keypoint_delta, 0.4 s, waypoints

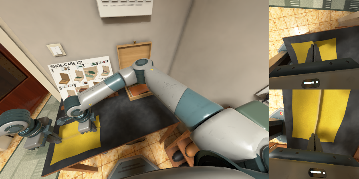R -248 577 211, 0 100 0, -32 0 95, 3. L -435 578 147, 1 100 0, -33 0 95, 3. Head -11 46. Camera 597, 0 72 69, 100 0 0

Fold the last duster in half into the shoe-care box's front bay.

R505434503499499505501499496 L505434504501499495498499504 E500500
